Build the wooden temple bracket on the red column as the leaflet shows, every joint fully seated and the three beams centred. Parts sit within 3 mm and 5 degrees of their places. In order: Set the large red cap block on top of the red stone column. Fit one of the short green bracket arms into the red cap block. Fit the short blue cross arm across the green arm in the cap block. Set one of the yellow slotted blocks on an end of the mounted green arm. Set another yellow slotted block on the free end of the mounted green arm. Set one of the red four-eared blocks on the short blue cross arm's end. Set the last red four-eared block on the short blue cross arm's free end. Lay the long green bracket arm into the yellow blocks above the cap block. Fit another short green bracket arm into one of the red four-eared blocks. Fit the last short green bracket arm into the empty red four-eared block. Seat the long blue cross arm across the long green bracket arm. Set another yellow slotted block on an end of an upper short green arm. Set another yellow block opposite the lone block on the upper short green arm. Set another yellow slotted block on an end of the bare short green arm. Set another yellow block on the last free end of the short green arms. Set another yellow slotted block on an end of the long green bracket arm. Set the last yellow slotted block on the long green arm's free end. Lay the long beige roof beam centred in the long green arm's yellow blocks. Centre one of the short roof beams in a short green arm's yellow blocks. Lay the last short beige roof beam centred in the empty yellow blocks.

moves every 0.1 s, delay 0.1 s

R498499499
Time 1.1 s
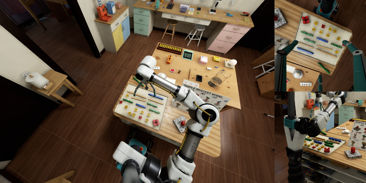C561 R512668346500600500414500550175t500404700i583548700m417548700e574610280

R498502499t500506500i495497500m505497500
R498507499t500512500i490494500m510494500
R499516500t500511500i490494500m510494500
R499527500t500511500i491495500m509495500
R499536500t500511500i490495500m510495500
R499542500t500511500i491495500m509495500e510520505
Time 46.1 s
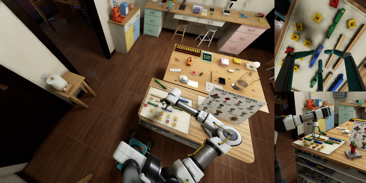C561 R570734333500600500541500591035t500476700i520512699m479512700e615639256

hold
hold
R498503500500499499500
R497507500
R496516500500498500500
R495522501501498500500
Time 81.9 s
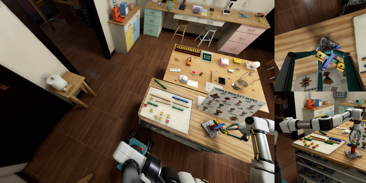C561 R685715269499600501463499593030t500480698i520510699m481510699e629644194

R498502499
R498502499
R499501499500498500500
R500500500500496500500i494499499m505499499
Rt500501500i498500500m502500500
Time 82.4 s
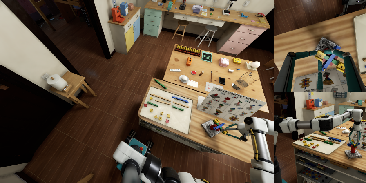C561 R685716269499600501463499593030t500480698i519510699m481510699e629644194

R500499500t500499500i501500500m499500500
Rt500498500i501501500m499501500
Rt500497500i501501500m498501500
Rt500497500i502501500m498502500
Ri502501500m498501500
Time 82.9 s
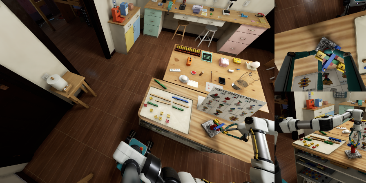C561 R685716269498600500460499592035t500477698i522511699m479511699e629644195

Ri502502500m498501500
Rt500498501m499501500
R498496500t500497501i501502500m499501500
R498492500
R498485500
R498478500500500499500m500501500
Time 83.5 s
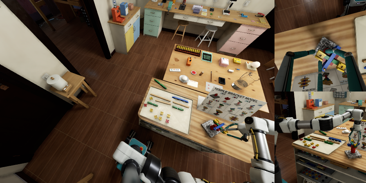C561 R685715269499600500460499592042t500473699i524514700m476513699e629644195

R498475499e500492503
R498477500500500498500e500492503
R498484499
hold
hold
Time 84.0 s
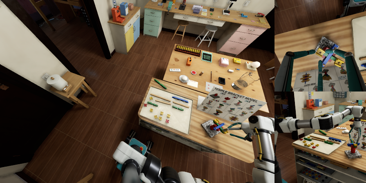C561 R685708269500600501460499592042t500473699i524514700m476514699e629642195

Rt500499500
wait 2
R491498502500498500500
R481498504500497500500
R464498508500493500500
R449499511500491500500
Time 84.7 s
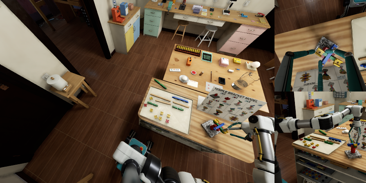C561 R683708270500600500458500591043t500472699i524514700m476514699e629642193

R436499515500488500500
R429500517500486500500e498501489
R425501517500486500500e498499493
R424503517500485501500
R424508517500486501500
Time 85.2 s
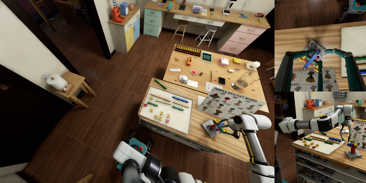C561 R659708276501600500444500583043t500472699i524514700m476514699e628643189

R425513517500486501500
R426517517500486501500
R426520517500486501500e502500514
R426522517500486501500e502498517
R427522517500486501500e502497521
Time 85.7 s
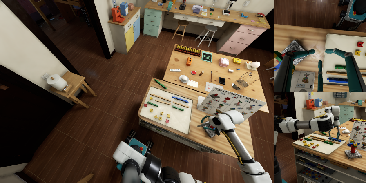C561 R634713282501600500431500572043t500472699i524514700m476514699e629643190

R427523517500486501500e502498526
R427523517500486501500e502497530
R427523517500486500500
R426523517500486500500
R426523517500486500500
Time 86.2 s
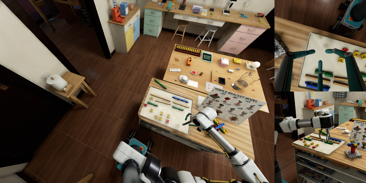C561 R606722289501600500419501558043t500472699i524514700m476514699e629641201

R428524516500486501500
R433524515500487501500e495504549
R442523513501488501500e494504543
R457521509
R472516506501495501500
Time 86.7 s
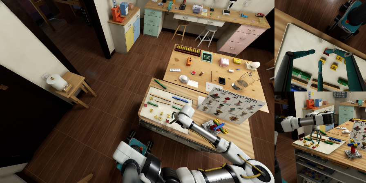C561 R579732296501600500409501542043t500472699i524514700m476514699e628641223

R485510502
hold
R497501500500499500500
hold
hold
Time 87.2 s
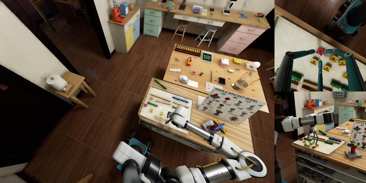C561 R574736297500600500408500539043t500472699i524514700m476514699e628642226

hold
hold
R499499500
R500499500
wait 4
R498503500
R498508500
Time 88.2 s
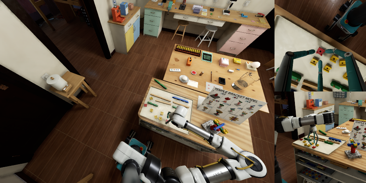C561 R574736297500600500408500538043t500472699i524514700m476514699e628642226

R498516500
R498522500
R498524500
R498523500
R498517500
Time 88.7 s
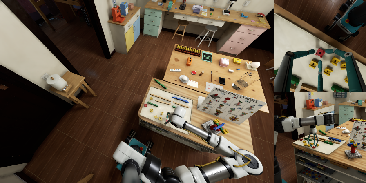C561 R574742297500600500408500538043t500472699i524514700m476514699e628646227

R499511500
R499506499
hold
hold
Rt500502500i497499500m502499500
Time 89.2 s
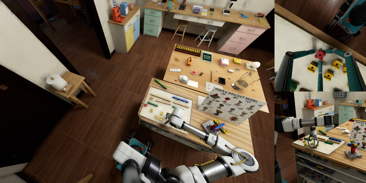C561 R574747297500600500408500538043t500472699i524514700m476514699e628649228

Rt500508500i492496500m507496500
Rt500502500i499499500m500499500
Rt500504499i494496498m506496498
Rt500503499i493496498m507496498
Rt500505499i492496498m507496498
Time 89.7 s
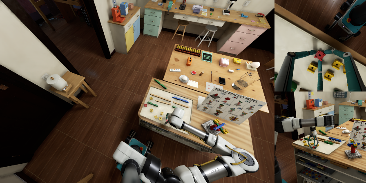C561 R574747297500600500408500538034t500477699i520511699m479511699e628649228

hold
hold
Rt500501500i493498498m508499499
hold
hold
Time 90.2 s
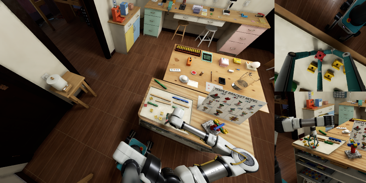C561 R574747297500600500408500538030t500479699i519510699m480509699e628649228

R499496500
R499491500m508499498
R498481500m508500498e500489496
R498472500e500483494
R498469500i492499498
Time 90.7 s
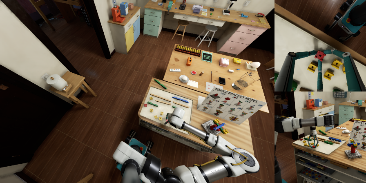C561 R574744297500600500408500538030t500479699i520510699m481510699e628646227

R498472499m507499498
R499481499
hold
R499495500m508499498
hold
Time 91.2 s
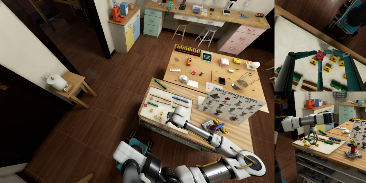C561 R574737297500600500408500538030t500480699i519510699m481510699e628643227

hold
R506496498500502500500
R515492496500504500500i492499498
R531485492500508500500
R546480489500511500500
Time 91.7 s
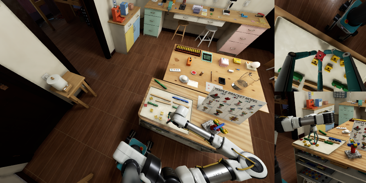C561 R578735296500600500409500541030t500480699i519510699m481510699e629642223

R559475486500514500500
R566473484500516500500e505497446
R570471484500517500500
R570471483500517500500
R570471483500517500500
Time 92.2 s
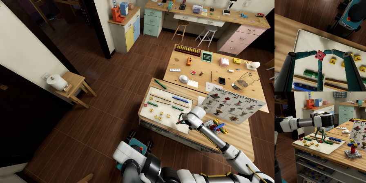C561 R599726292499600500418499557030t500480699i519510699m481510699e630642207

R571471483500517500500t501500500i492499498
R571470483500517500500
R571471483500517500500e498500476
R571471483500517499500t500502499i493497498m506497498e496497481
R571471483500517499500
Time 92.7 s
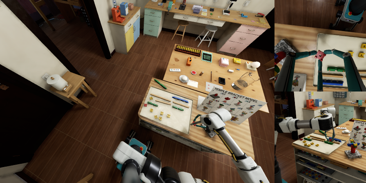C561 R627716285498600501433498574030t500480699i519510699m481510699e629643194

R571474483500517499500
R572478483500518500500m507499499
R572484483500518500500
R569492483500517499500
R559502486500514499500t500501500m507498498
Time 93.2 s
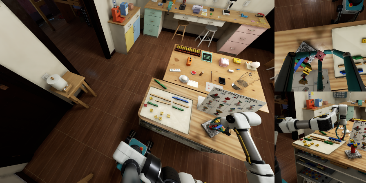C561 R657707278498600501454498589030t500480698i519510699m480510699e629642190

R545510488500511499500e502502507
R528514492e502502505
R514513496e501501503
R504509498i493498498
Rm507499498
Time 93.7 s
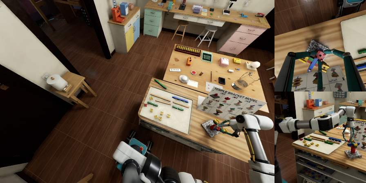C561 R670712275498600501462498593029t500480698i520509699m481510699e629643192

Rt500501500m506498499
hold
hold
R498500500499500499500m507498498
R498501500499499498500
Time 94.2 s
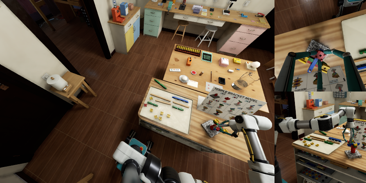C561 R670713275499600501462498593029t500480698i519509699m480509699e629643191

R498502500m507499498
R498502500
R498503499
R499503499
R499503499
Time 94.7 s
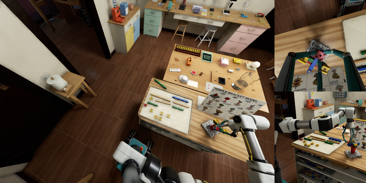C561 R670714275500600500462500592029t500480698i519509699m480509699e629643191

R499502500
hold
hold
Ri494499499m505500499
Ri494498499m506500499
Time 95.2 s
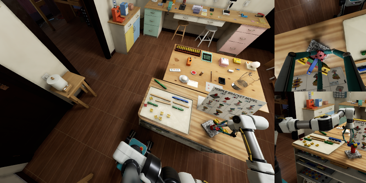C561 R670715275500600500462500592029t500480698i520509699m481509699e629643192

Ri493498499m506499499
Ri493498499m505499499
Rt500499500i494499499m504500499
hold
Rm504499499
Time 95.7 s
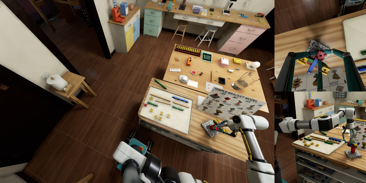C561 R670715275500600500462500592030t500480698i520509699m481510699e629643192

R498499499m504499499
hold
Rt500501500m505499499
Ri493498498
Rt500502499i492498498m506498498
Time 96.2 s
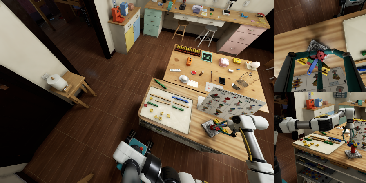C561 R670715275500600501462500592030t500480698i520509699m481510699e629644191

hold
R499497499t500501500
R499495499
R498493500
R498492500m506499499
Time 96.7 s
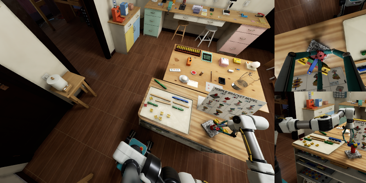C561 R670714275500600501462500592029t500480698i520509699m481509699e629643191

R498492500
R498493500
Ri493498498
hold
hold
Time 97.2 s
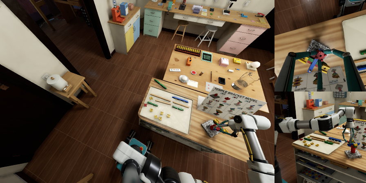C561 R669713275500600500462500592029t500480698i520509699m480509699e629643191

hold
R499498499502500501500m507499498
R499499498504499501500
R500499496507499502500
R500499495509498503500
R500499496509498504500
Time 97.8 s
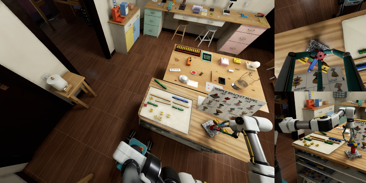C561 R670713275499600505461495592029t500480698i520509699m481509699e628644189

R499499497508499503500
R499499498505499502500
hold
hold
hold
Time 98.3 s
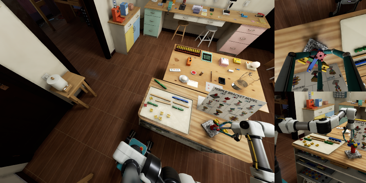C561 R670713275496599513460486590029t500480698i520509699m481509699e628646185

hold
R498499500
R498500500499501500500
R498501500
R499502500
R499503500
R499503500
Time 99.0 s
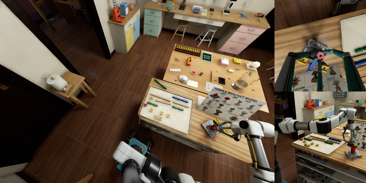C561 R670714275495599512460487591029t500480698i520509699m481509699e628646185

R498503500
R498502500
hold
hold
hold
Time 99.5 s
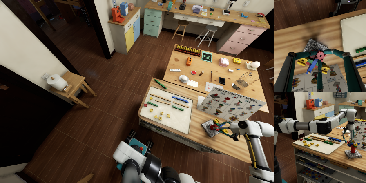C561 R670715275495599512460487591029t500480698i520509699m481509699e628646185

Ri493499499
hold
hold
R499499499m506499499
R499500499500499501500
R499501499
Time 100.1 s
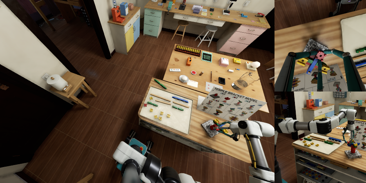C561 R670715275495599512460487591029t500480698i520509699m481509699e628646185

R498501500
R498501500500500500500
R498500500500501500500i495499499m505499499
R499499500i498500500m502500500
Rt500499500i501500500m499500500
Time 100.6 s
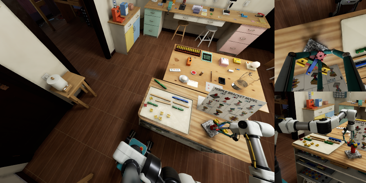C561 R670716275494599512460487591029t500480698i520509700m480510699e628646185

Rt500498500i501501500m499501500
Rt500497500i501501500m498501500
Rt500497500i502501500m498502500
Rt500497500i503502500m497502500
Rt500496501i503503500m498502500
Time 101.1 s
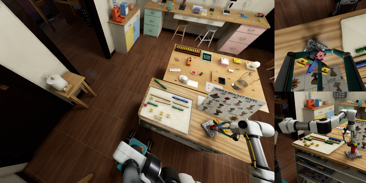C561 R670716275494599512461487591036t500477698i522511700m477511699e628646185

hold
Rt500498501m500501500
Rt500499500i500501500m500501500
R498496499t500499500
R498493500499500499500
R498485500496500498500
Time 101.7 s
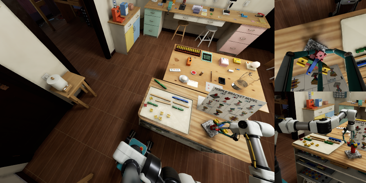C561 R670716275494599512461487591042t500473699i524514700m476513699e628646185

R498478501492500496500
R497475502490500496500
R497477502490500496500
R498484501
R498491500496500498500
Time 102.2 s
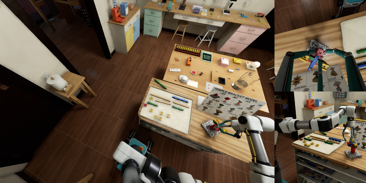C561 R670708275499600501460498592043t500473699i524514700m476514699e629643191

hold
hold
hold
R492499503
R483499506500498500500e499497502
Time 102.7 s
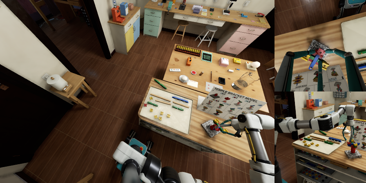C561 R670708275500600500460500592043t500473699i524514700m476514699e629642192

R467499514500496500500e499496503
R452499520500494500500e500496504
R439500526500493500500e500497507
R432501529500493500500e501497512
R429503530500492500500e501496516
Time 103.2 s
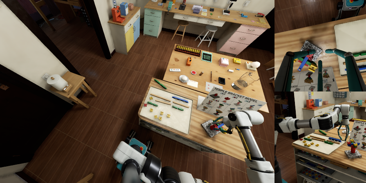C561 R655708281500600500455500589043t500473699i524514700m476514699e629641193

R428505530500492500500e501495520
R428508530500492500500e501495524
R428509530500492501500e500494526
R428510530500492501500e500495531
R428510530501492501500e499494534
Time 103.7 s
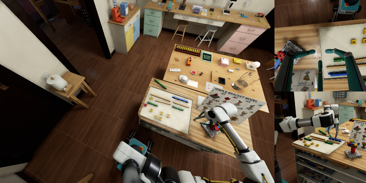C561 R629711293500600499446501584043t500473699i524514700m476514699e629639200

R428511530501492501500e498494538
R428511530500492500500e497493542
R428511530500491500500e494494546
R428510531500491500500e491493550
R428510530500491501500
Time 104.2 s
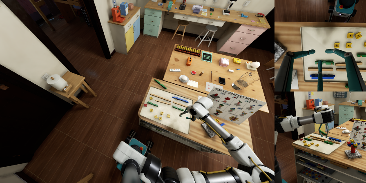C561 R602715305501600500437501578043t500473699i524514700m476514699e628635216

R428511530500492501500
R428511530500492501500
R428511530501492500500e480500556
R428511530501492500500e476499557
R428511530501492500500e472498557
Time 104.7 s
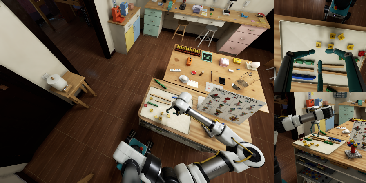C561 R573720318501600500428501569043t500473699i524514700m476514699e621633242

R428511531500492501500
R428511531500492501500
R428511530500492501500
R428510530501492500500e458506554
R428510530501492500500e454505552
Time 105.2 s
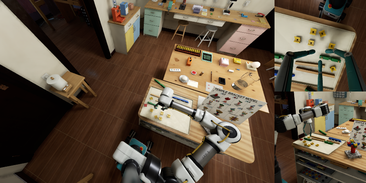C561 R549724329500600499422501562043t500473699i524514700m476514699e610634260

R429511530501492500500
R435513527501492500500
R443515523501493500500
R458514517
R473512511501497500500
